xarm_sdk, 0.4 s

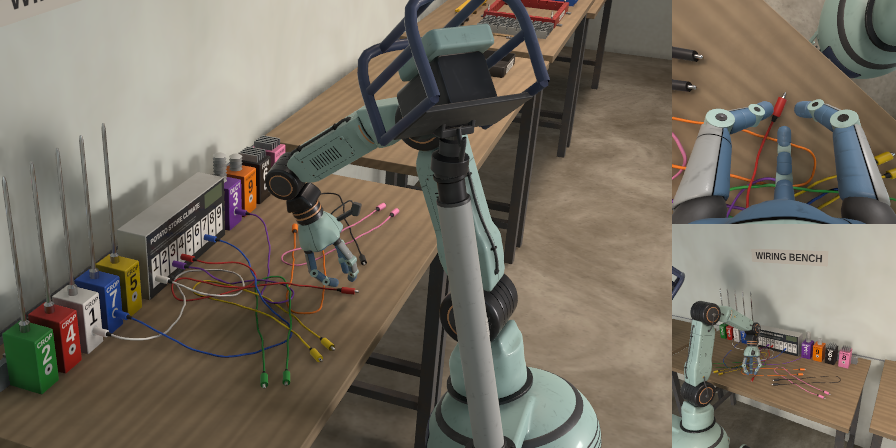R 281 -92 50, -43 -18 -89, -17 98 -12, 29, tips 0 -23 146, 19 11 146, -20 12 147. Base. Camera -301 1491 1005, 32 -84 -45, -93 -37 3
arm.set_servo_cartesian([280.7, -91.6, 49.5, -172.3, -26.7, -173.3])
arm.set_gripper_position(175)
arm.move_thumb(0.0, -22.6, 146.2)
arm.move_index(19.4, 11.3, 146.4)
arm.move_middle(-19.5, 11.8, 146.7)
base.move(0.0, 0.0, 0.0)

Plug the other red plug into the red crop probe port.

arm.set_servo_cartesian([277.8, -91.0, 31.3, -172.3, -26.6, -170.9])
arm.move_thumb(0.0, -22.7, 146.0)
arm.move_index(18.6, 11.6, 146.2)
arm.move_middle(-19.9, 11.9, 146.8)
base.move(0.1, 0.0, 0.0)
